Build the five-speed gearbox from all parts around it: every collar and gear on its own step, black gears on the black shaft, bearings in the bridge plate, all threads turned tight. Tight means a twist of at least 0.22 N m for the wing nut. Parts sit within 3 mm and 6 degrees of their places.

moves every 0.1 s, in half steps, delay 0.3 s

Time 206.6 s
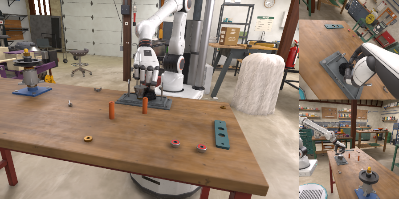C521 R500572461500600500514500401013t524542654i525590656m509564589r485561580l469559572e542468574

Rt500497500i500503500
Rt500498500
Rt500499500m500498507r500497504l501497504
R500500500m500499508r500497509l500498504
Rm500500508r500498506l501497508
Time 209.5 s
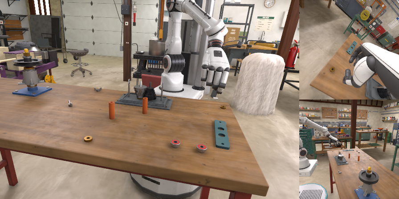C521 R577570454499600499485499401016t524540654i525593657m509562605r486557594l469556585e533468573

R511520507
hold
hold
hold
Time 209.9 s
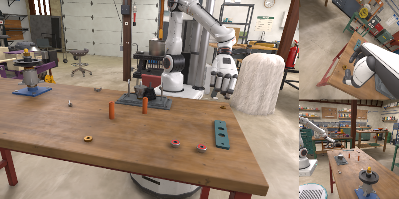C521 R585577458499600499480499402016t524540654i525593657m509562605r486557594l469556585e534467569

hold
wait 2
R496498501
hold
hold
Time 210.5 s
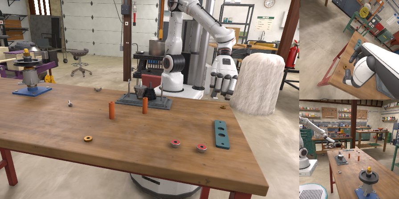C521 R585577458500600500480500402016t524540654i525593657m509562605r486557594l469556585e534467569

hold
R496514493
R495532485
R495544483
R494544489500500500500
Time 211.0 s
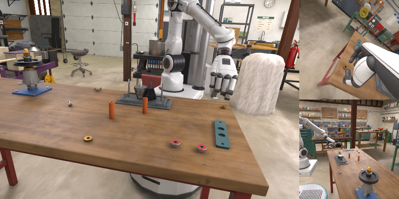C521 R585577458500600499480499402016t524540654i525593657m509562605r486557594l469556585e535467569

R496534495
R497520499
R498508501
hold
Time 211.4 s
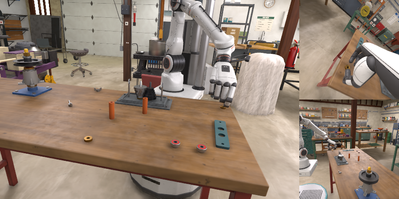C521 R584586455500600501480500402016t524540654i525593657m509562605r486557594l469556585e539468562

hold
Rt500502500i500497500
Rt500505500i500495500
hold
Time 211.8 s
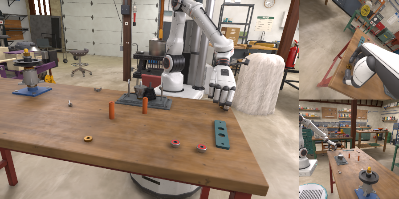C521 R584588455500600500480500402016t524540654i525593656m509562605r486557594l469556585e539468562

Ri500495500
Rt500502500i501495500
Rt500502500
Rt500498500i500499500
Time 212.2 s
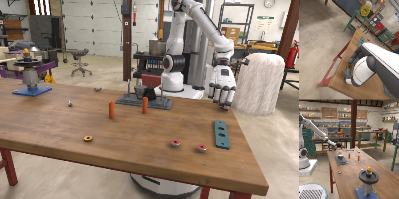C521 R584588455500600500480500402009t524544654i525588656m509562605r486557594l469556585e539468562

Rt500501499i500498499m500500498r500500499l501500499
Rt501504498i501496498m500499495r500500496l501500496
Rt501507497i501494497
Rm500500495r500500496l501501496
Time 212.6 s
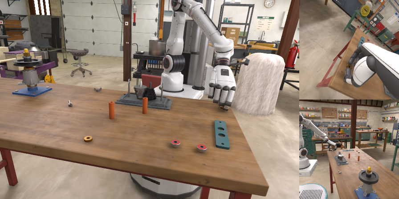C521 R584588455500600500480500402008t524544654i525586656m509562605r486557594l470556585e539468562

Rt501508498i501493498m500500495r500500496l501501496
Rr500501496
Rt501506498i501494498m500500496r500501496l500501497
Rt501507497i501493497m500500496r500501496l500501497
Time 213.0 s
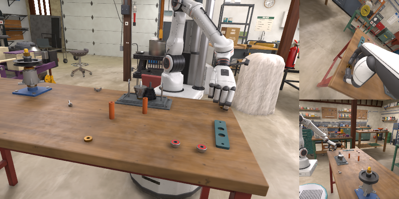C521 R584588455500600500480500402007t525545654i525585656m509561598r486557588l470557580e539468562

R499498503i501494497m500500496r500501496l500501497
R498486501500498500500t500504498i500496498m500500496r500501496l500501497
R491470499500494500500t500503499i500497499m500502498r499502498
R470454491500490500500r499502499
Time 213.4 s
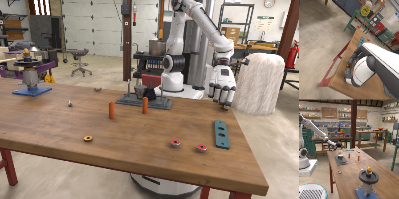C521 R584588455500600500480500402006t525545655i526585657m509561593r486558583l470558575e539468562

R446444481500486500500
R423446474500486500500m500500501l500500501
R410452474500488500500t500505498i501496498m500501500l501500500
R402458476500488500500i501495498m500501499r500501499l500500499
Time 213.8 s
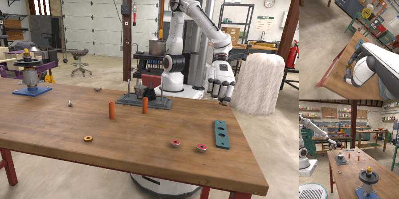C521 R578580453500600500487500401008t525545655i525585657m509563591r486560581l469559574e535467568

R402464483500488500500t501507497i501494497r500501498
R402468487501486502500m500500498
R399470492499486503500t501508497i501493497l500501499
R401470498499488503500t501509497i502492497
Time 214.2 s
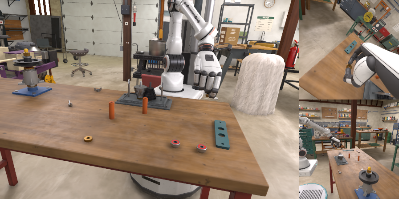C521 R559571447501600500497500400008t524545655i525585657m509564591r486560581l469559573e535468575

R401472506501488502500
R399474511501486502500
R398476515501486502500
R398478522501486502500
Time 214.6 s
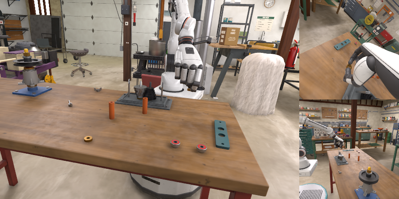C521 R537564446501600500507500400008t525545655i526585657m509564589r486561580l468560572e538468577

R397478526501486502500
R398482534501486502500
R398486541501486504500
R403494545503486503500
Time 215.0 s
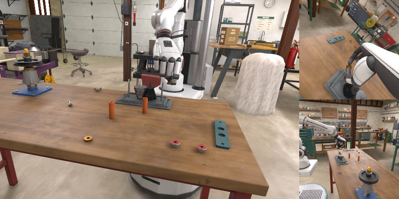C521 R515559450501600499517499401007t525545655i526585657m509564589r486561580l468560572e540468575

R410502547503486501500
R432514538503488501500
R460524525503490501500
R483524512
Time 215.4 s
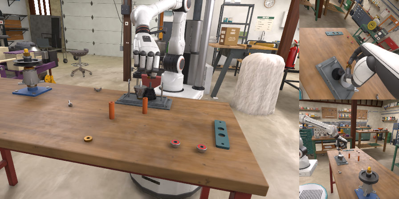C521 R494557459501600498527498404007t525545655i526585657m509564589r486561580l468560572e540468571

hold
R501502502t501508497r500501499l501500500
Rt501505498i500494497
Rt501504499i500496498m500500501r500500501
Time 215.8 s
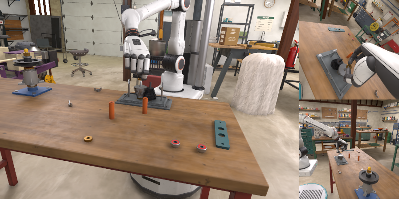C521 R488561462501600499531499405007t525545655i526585657m509564589r486561580l468560572e538467567

Rt501504498m500500502l501499501
Rr500499502l501499502
Rm500499502
hold
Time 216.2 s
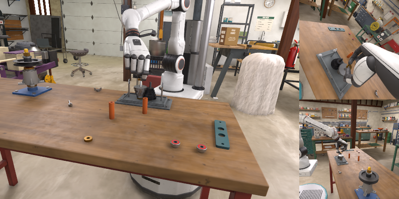C521 R489561463500600499531499405008t525545655i525585657m509564590r486561580l469559572e538467568

hold
R503500501503498501500
R502500499505498503500
R500500500508500504500
R500502500
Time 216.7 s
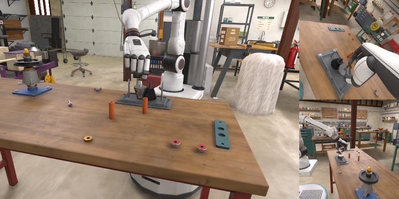C521 R489561463500600500531500405007t525545655i525585657m509563592r486560582l469559574e538467567

R500506500503500501500
R501510502
R501518502
R501524502
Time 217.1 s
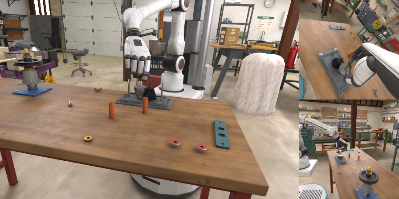C521 R489562463498600504532504405007t525545655i525585657m509563592r486560582l469559574e537467567

R500522500
R500518500
R501514502
R501512502
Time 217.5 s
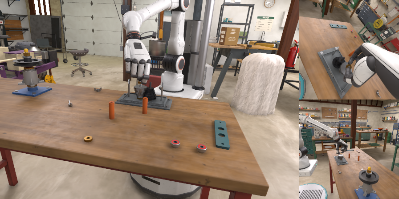C521 R489566463498600504532505405007t525545655i525585657m509563592r486560582l469559574e536467566

hold
hold
R500500500t500504499r500500501
Rl501499501
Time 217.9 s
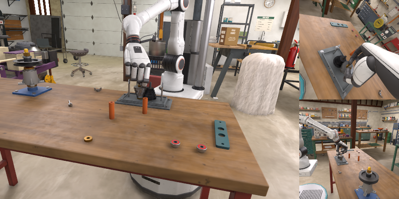C521 R489569463498600504532505405007t525545655i525585657m509563592r486560582l469559574e536467565

Rt500503499i500497499l501500501
Rt500501500i500499500r500500499l500501500
Rt500499500i500501500l500501499
Ri500502500
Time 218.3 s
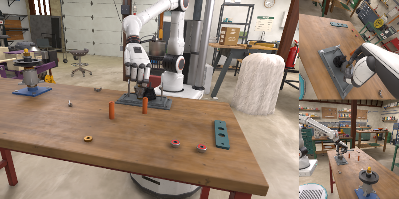C521 R489569463498600504532505405007t525545655i525584657m509563592r486560582l469558575e536467565

Rt500498500i500503500
Rt500497500i500503500
Rt500496500i500503500
Rt500498500i499503500
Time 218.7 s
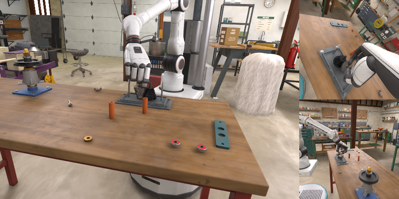C521 R489569463498600504532505405009t525544655i525586657m509563592r486560582l469559574e536467565

Rt500501500
hold
hold
Ri500501501
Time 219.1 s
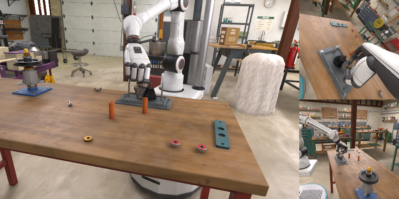C521 R489569463498600504532505405014t525540655i525589656m509563592r486560581l469559574e536467565

R501498502
R501486502
R500470500500502500500t500498500i500504500m500500501r500500501l500499501
R496450495500506500500t499497500i499505500m500499507r500498506l501497504
R493436483500510500500i499503499m500500509r500499506l500499504
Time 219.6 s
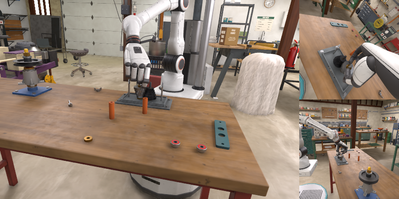C521 R489569463498600504532505405013t525542655i525590657m509563592r486560581l469559574e536467565

R482444457498514501500m500500509r500499504l502497505
R470462432498518501500m500500506r500500503l501498504
R462486413499520498500m499499504r500500503l501498504
R460500406497520499500r499500503
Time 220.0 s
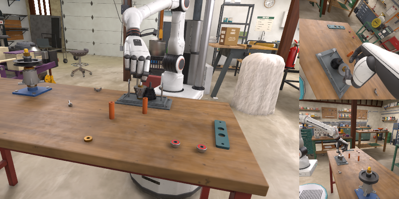C521 R488558460498600504526504404017t524540655i524594657m509562600r486559587l469557578e537467566

R460512408496520501500r499500503l500500502
R462516407496520501500m500500501r500500503l500500502
R462522407496520501500r500499502l500501502
R460524408494520502500r500499502
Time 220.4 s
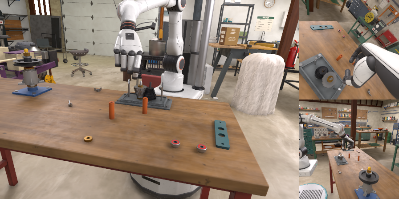C521 R480555441500600504512504401017t524539655i524594656m508561605r486558590l470555582e527469552

R461526410494520502500
R462526411494520502500
R461528410495522504500
R463530411495522504500
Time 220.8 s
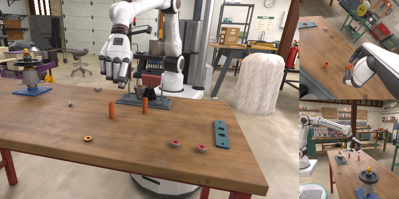C521 R471560421500600504497504400017t524539655i524594656m509561605r486557593l469555584e519474536

R463532411494520502500
R462532413494520502500
R465534417494520502500
R470536424496520501500
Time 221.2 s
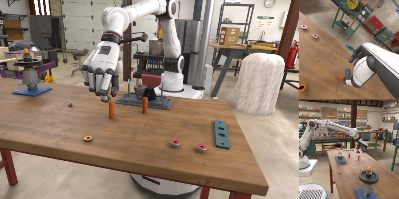C521 R463567401501600503482503402017t524539655i524594656m509561605r486557594l469556584e512484520

R476534445497516503500
R485528467495512504500
R491514486
hold
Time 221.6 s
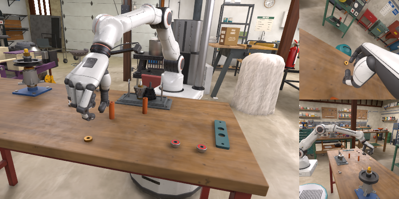C521 R456574384501600502468503405017t524539655i524594656m509561605r486557594l469556584e507497507

R499500503498502501500
hold
hold
R497512490
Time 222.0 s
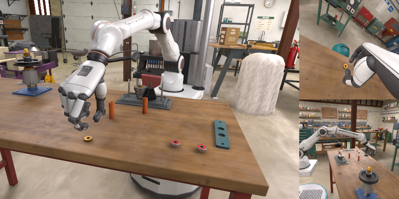C521 R455577380500600500464500407017t524539655i524594656m509561605r486557594l469556584e507498506

R496528480
R496544480
R496544489
R499534496
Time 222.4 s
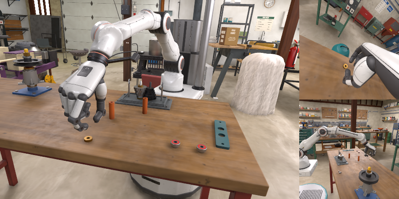C521 R455579379500600500463500407017t524539655i524594656m509561605r486557594l469556584e506501503

R500518500
R501508502
hold
hold
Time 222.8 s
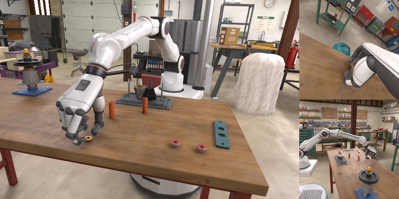C521 R454588376501600500463501407017t524539655i524594656m509561605r486557594l469556584e505504501

Rt500503500i500498501
Rt500505500i500495501
Ri501495500
Rt500503500i501495500
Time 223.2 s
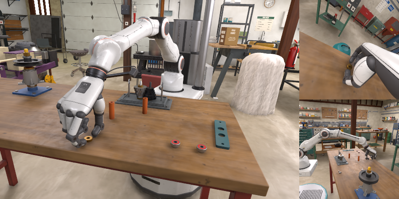C521 R454588376500600500463500407016t524540655i524594656m509561605r486557594l469556584e505504501

Rt500502500i501495500
Ri500495500
Rt500502500i500495500
Rt500499500i500499500
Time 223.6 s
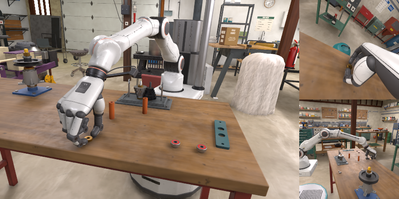C521 R454588376500600500463500407009t524545655i525588657m509561605r486557594l469556584e505504501

Rt500502498i500498498m500501499r500500499l501500499
Rt501505497i501495497m500500496r500500496l501501496
Rt501507497i501494497m500500495
Rm500500495r500500496l501501496
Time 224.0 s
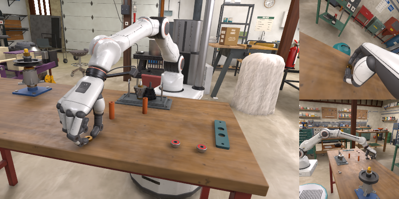C521 R454588376500600500463500407007t524545655i525586656m509561605r486557594l469556584e505504501

Rt500507498i501493498m500500495r500500496l501501497
Rm500500496r500501496l501501497
Rm500500496r500501496l500501497
R501496502500498500500m500500496r500501496l500501497
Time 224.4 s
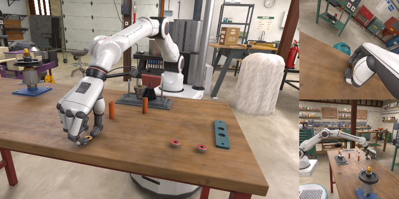C521 R454589376500600500463500407007t524545654i525585656m509562598r486557588l470557579e505504501

R501486502500494500500m500500496r500501496l500501497
R502472506500492500500m500500496r500501496l500501497
R512454525500488500500
R525444547500484500500m500502498r499501497l500501498
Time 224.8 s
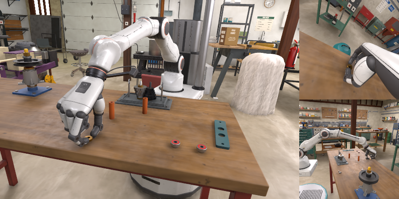C521 R454588376500600500465500406006t524545655i525585657m509562593r486558583l470558575e505504501

R536444566500482500500
R542454579500482500500i501493497m500502498r499502499
R546462586502480499500
R549466587501480497500
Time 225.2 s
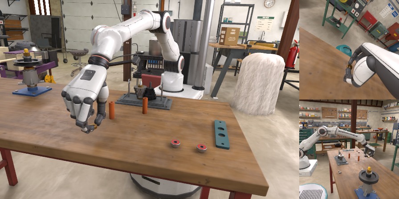C521 R459578385500600500475500403007t524545655i525585657m509563590r486559580l469560573e508494510

R549470587501482497500
R547472590504482499500
R550474591504482499500
R549476589503482497500
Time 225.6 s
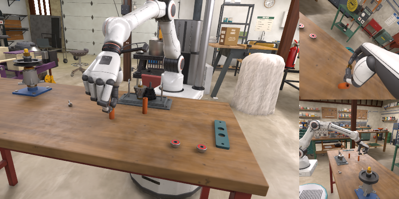C521 R469570403499600499489498401008t524545655i525585657m509564589r485561580l469560572e515480526

R550478591503480497500
R550478591503480497500
R550478591504482499500
R549480589504482499500
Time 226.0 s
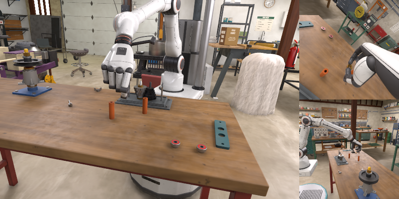C521 R479565422499600499503499400008t524545655i525585657m509564589r485561580l469560572e523472543

R550482591503482497500
R550484591503482497500
R549488589504480499500
R545494582504480499500
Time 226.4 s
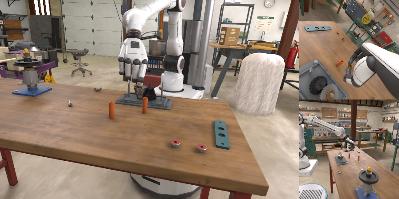C521 R490561441499600499516499401008t524545655i525585657m509564589r485561580l469560572e532468559

R532504561505484496500
R520512538505488496500
R509512516
R502504506502498499500
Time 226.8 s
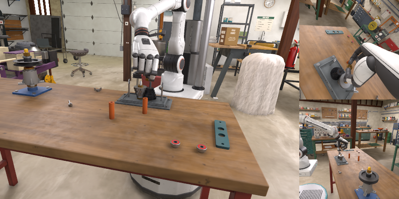C521 R499560458499600498529499404008t524545655i525585657m509564589r485561580l469560572e541468572

hold
hold
R501502502502500499500
R501504504
R501508504502500499500
